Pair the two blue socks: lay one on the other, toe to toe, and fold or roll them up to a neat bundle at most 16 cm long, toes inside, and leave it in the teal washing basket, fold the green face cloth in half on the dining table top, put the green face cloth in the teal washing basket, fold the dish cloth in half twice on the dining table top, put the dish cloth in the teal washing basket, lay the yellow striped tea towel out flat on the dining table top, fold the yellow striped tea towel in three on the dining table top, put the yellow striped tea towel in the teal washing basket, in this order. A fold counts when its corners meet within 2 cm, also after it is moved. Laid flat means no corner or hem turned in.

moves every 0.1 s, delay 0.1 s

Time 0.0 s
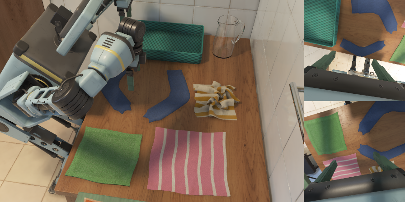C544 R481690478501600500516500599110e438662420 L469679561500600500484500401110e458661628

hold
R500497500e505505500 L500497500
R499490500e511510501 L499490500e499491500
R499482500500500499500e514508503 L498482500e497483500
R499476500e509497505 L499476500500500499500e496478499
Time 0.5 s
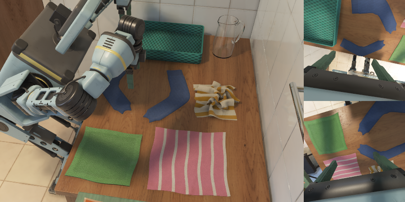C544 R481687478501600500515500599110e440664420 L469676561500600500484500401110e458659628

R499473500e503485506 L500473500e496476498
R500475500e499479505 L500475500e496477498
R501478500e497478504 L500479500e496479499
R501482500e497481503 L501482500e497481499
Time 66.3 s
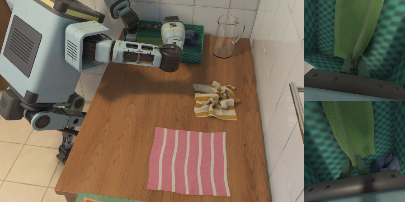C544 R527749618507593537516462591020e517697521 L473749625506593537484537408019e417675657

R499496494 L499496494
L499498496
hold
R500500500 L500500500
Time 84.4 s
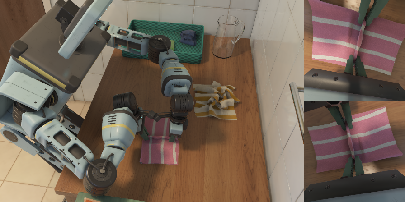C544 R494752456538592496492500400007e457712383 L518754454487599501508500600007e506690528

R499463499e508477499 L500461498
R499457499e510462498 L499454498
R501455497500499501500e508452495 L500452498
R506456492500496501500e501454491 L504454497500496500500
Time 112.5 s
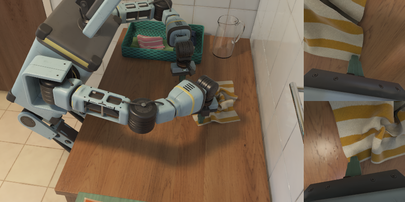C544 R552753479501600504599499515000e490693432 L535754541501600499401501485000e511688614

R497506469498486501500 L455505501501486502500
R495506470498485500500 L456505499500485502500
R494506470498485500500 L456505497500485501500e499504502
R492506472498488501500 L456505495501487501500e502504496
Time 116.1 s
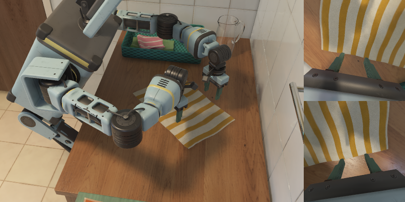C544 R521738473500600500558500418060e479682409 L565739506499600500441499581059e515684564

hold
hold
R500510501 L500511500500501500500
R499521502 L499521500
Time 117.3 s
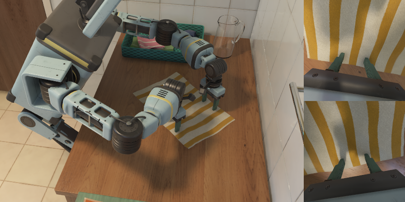C544 R521753473501600500558499418060e479691409 L565754506500600500442500582059e515692564

R499506501500500501490 L500505501500500501490
R500506500501500501490 L500505500500500501492
R500506500501500501490
R499506500500500501504 L500505500500500500503
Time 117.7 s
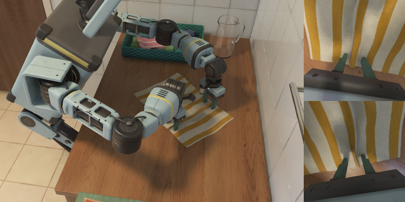C544 R521753473501600500558499418041e479691409 L565754506500600500442500582042e515692564

hold
hold
R500506499501500500490 L500505501500500501490
R500506500501500500490e499499499 L500505501500500501490
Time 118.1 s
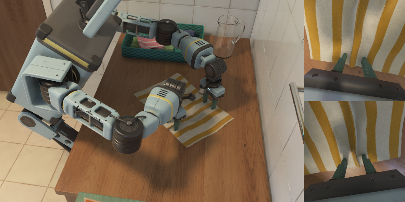C544 R521753474501600500558499418045e479691410 L565754506501600500442500582045e515692565

R499506500500500501490 L500505501500500501490
hold
hold
L500505500500500500500
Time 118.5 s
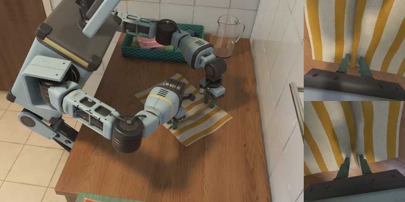C544 R521753473501600499558499418030e479690410 L565754506500600500442500582030e515692565

R499506500501500501490 L500505500500500500490
R499506500501500501490 L500505500500500501490
R499506500500500501490 L500505501500500501491
R499506501500500501490
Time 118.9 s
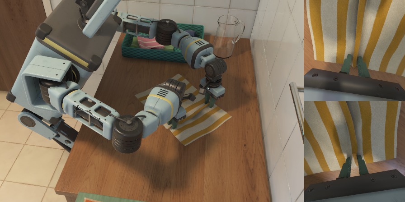C544 R521753473501600500558500418021e479690410 L564754506500600500442500582020e515692565

R499506501500500501495 L500505501500500500503
R498506500500500501503
R499506500500500500493 L500505500500500501493
R499506499500500500493 L500505500500500501492
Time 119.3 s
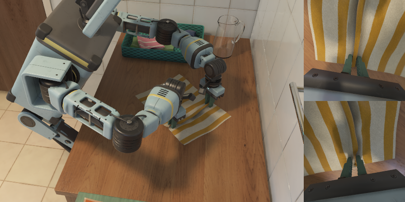C544 R521753474501600499558499418015e479690410 L564754506501600500442500582015e515692565

R499506499501500501493 L500505501500500500492
R499506499 L501505501500500500495
L501505501500500501495
L500505501500500501495
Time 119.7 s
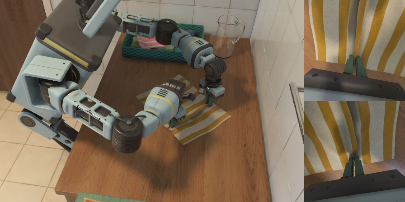C544 R521753474501600500558500418006e479690410 L564754506501600500443501582006e515692565

hold
hold
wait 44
R497499501 L499498503
R496491504 L497489505
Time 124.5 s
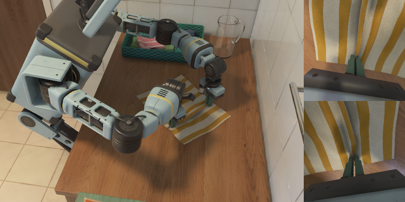C544 R521753474501600500558500418006e479690410 L564754506500600499443501582003e515692566

R495478507500500500495 L496476507
R493469509 L494467510
R490468513499500500500 L490466514
R488471517 L488469517e502482529
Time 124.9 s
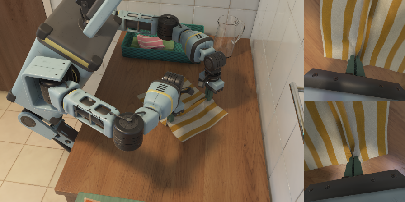C544 R518745477501600500558500418003e479687410 L562745510500600500442500582003e516688572

R485474521499500500500 L486474521499500499500
R483477523498500499500 L483477524498500498500
R482481525497500498500 L481480527498500499500
R481483526497500499500 L481483528498500499500
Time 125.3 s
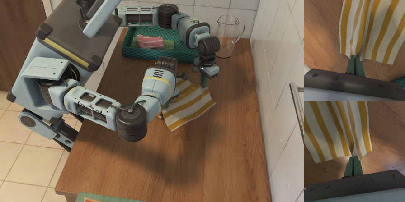C544 R512733485502600498558498418003e483680415 L556733518502600498443503582003e517681587

R483486524498500499500e509486519 L484486524498500499500
R486489519 L487489519
R492494510499500500500 L492493511499500500500
R497498503
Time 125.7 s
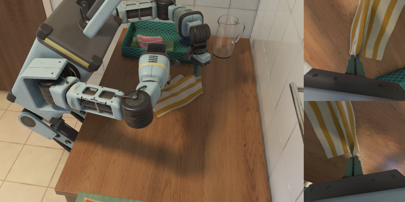C544 R505727496504600495557494418003e487675423 L549727529504600495443506582003e515680601

R500500500
hold
hold
hold
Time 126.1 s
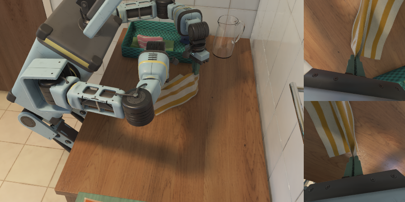C544 R504726497504600495558494418003e487674424 L548726530504600494443507582003e514679603

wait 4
R494505508498500498500 L495505508498500498500
R488509516496500497500 L489510517496500497500e491505530
R484512523493500496500 L485513523494500496500e486507540
R483515525492501495500 L483515525493500495500
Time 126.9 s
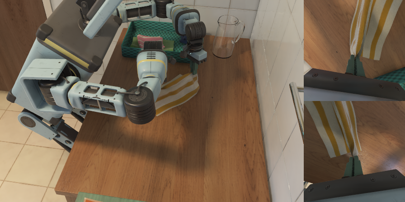C544 R502728500506599492557490419003e489674428 L546728533506599492443510581003e513681609

R483518524492500494500 L484518524492500494500
R484521523491500494500 L485522523491500493500
R486525520490500493500 L487526520490500493500
R488528516490500493500 L489528516490500493500
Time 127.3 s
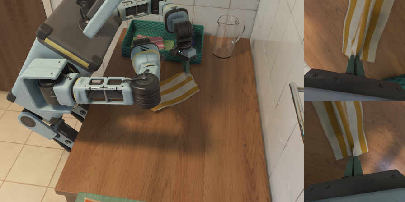C544 R494736511514597479555475421003e493675446 L538736544515597480445525579003e504686627

R490526512493500494500 L491526513492500495500
R492522510495500496500 L493522511495500497500
R495515507 L495514507497500498500
R497508504499500500500 L498508504
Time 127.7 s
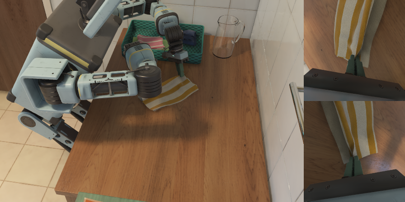C544 R490747517523592468552461424003e495679462 L534747550522592468447539575003e494693639

R498504502499500500500 L499505503500500499500
R498503502500500500512 L499504502500500499512
R497501503502500501500 L498502504502500501500
R496500505503500502527 L496501506504500503523
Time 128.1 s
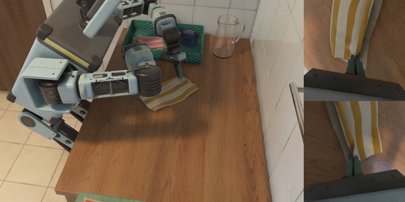C544 R489750519523592467552460425003e494681465 L533750551523591467448541575007e492694641

R496499506504500503500 L495501506504500503500
R496499507505500504500 L495502506505500503500
R494501509509500506500 L494503508509500506500e508494493
R492503511513500509500 L492504510513500509500
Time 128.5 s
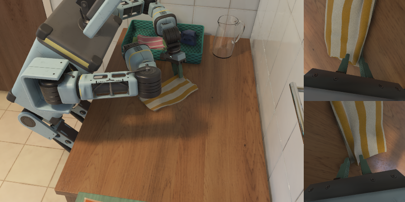C544 R487750521519594473554467423030e495682463 L531751554519594473446533577030e492694641

R491504512514500510500 L491503512514500511500
R491502513514500510504 L491501513514500510504
R493494511511500508500 L493493511511500508500
R495486508508500505509 L495485508508500506506
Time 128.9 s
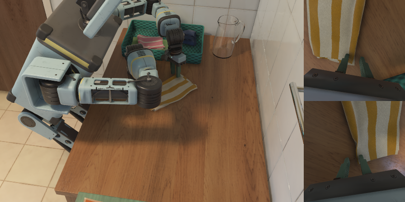C544 R483751527505600493557491418031e495688456 L528752559505600492443509582034e497691635

R497478504 L498476504
R500476500501500501500 L499473500
R500484499 L500482499
hold
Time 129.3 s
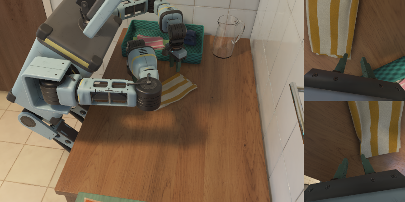C544 R482743529500600500557500418040e495686453 L526743561500600500443500582040e499687634

hold
R501500500 L500500500
R502500498 L501500499
R507500491 L507500491501500500500
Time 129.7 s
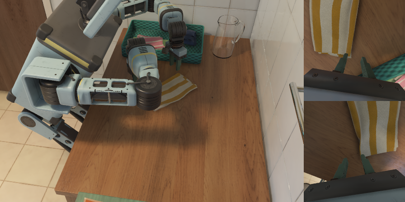C544 R482741528500600500557500418040e495685453 L526741561500600500443500582040e499687634

R513499481501500500503 L514500482501500501503e515496479
R521498470502500501500 L522499471501500501500
R527498462e492497458 L528499463501500501500
R529498459501500501500e489497456 L530499460502500501500
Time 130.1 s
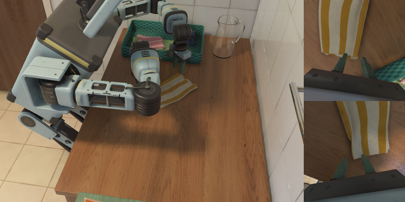C544 R488741520500600501557501418043e493685443 L532741553499600501443499582043e505686625

R528498460502499501500e487499460 L530498462
R523498467 L524499468501499500500
R516499476501500501500 L517500477
R509499488 L509500489
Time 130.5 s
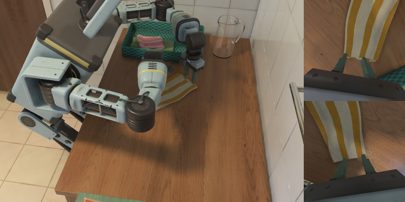C544 R500740503498600504558504419043e488685426 L545741537497600503442496581043e514685606

R503500496
L500500500500500500500
L500500500
hold
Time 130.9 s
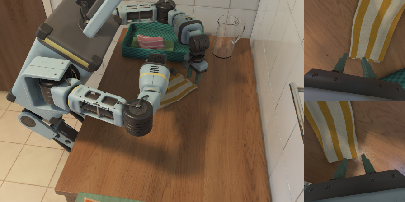C544 R502740500497600504558505419043e487685423 L547740534497600503442496581043e515685602

R499500502499500500493 L499500502500500500493
R494502508 L493502508
R489504516499500499479 L486504516499500499484
R483506524 L479506524
